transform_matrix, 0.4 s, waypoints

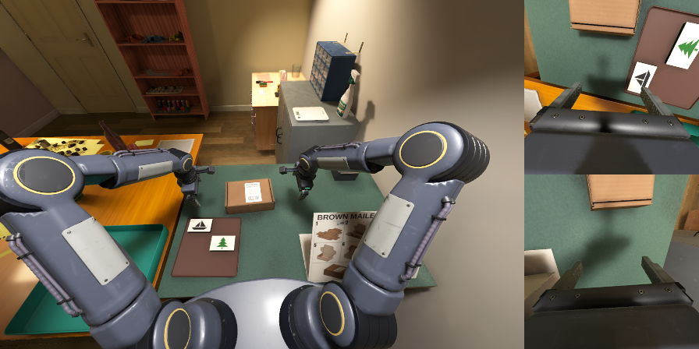R 514 -215 173, 26 1 -97, 97 2 26, 110. L 525 217 171, 17 0 -99, -99 -2 -17, 110. Base. Head -6 48. Camera 52 -8 781, 66 -7 -74, -10 -99 0
right matrix: -0.020 0.966 0.258 0.514 1.000 0.018 0.009 -0.215 0.004 0.258 -0.966 0.173; gripper: 0.110
left matrix: 0.018 -0.985 0.169 0.525 -1.000 -0.019 0.000 0.217 0.003 -0.169 -0.986 0.171; gripper: 0.110
base: 0.000 0.000 0.000
head: -0.104 0.837

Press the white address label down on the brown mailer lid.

done
